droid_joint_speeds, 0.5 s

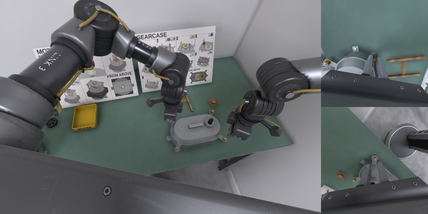R joints 97 31 -115 129 -69 -9 109, 395 -216 133, 1 0 -100, -97 23 -1, 20. L joints 90 1 -116 99 -64 -3 99, 447 32 77, 0 0 -100, 100 5 0, 12. Torso joints 841. Base. Head 11 57. Camera 119 13 674, 53 10 -84, 19 -98 0

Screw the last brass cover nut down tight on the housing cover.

[0.01, 0.00, 0.00, 0.00, 0.00, 0.01, 0.00, 0.82, 0.16, -0.09, -0.25, 0.03, 0.27, 0.11, -1.92, 1.00, -0.003, 0.000, 0.000, 0.000, 0.00, 0.00]
